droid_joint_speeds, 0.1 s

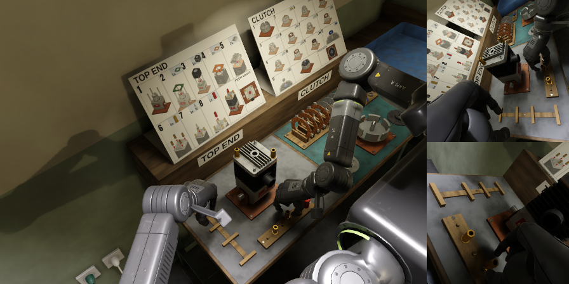R joints 86 17 -129 129 20 -69 109, 293 -6 896, -1 -1 -100, 88 48 -1, 13, tips 16 27 125, 15 66 126, 7 43 74, -10 41 66, -21 40 59. L joints 104 81 -102 129 102 -54 -16, 338 237 1092, 0 0 -100, -50 87 0, 13, tips 15 -27 124, 15 -67 126, 7 -43 74, -10 -40 66, -21 -39 60. Torso joints 393. Base. Camera -42 435 1787, 58 -37 -72, -62 -78 -10

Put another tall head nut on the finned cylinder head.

[0.00, 0.00, 0.00, 0.00, 0.00, 0.00, 0.00, 0.89, -0.004, 0.029, 0.000, 0.000, -0.037, 0.003, 0.000, 0.000, 0.000, 0.000, 0.000, 0.000, 0.000, 0.000, 0.000, 0.00, 0.00, 0.00, 0.00, 0.00, 0.00, 0.00, 0.87, 0.000, 0.000, 0.000, 0.000, 0.000, 0.000, 0.000, 0.000, 0.000, 0.000, 0.000, 0.000, 0.000, 0.000, 0.000, 0.000, 0.000, 0.000, 0.00]
